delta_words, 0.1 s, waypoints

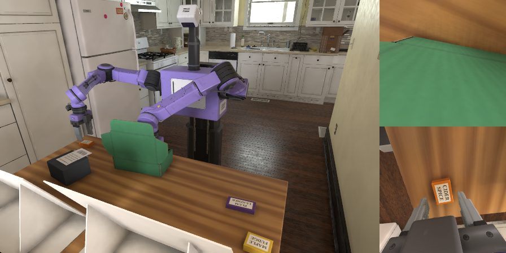R -535 525 1083, 0 100 -1, -35 -1 -93, 61. L -166 563 879, 0 100 0, -96 0 29, 54. Base. Camera 582, -1 41 91, 100 1 0

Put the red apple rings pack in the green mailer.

R down 1 near 1 L down 1 cw 1 open 9 B500500500
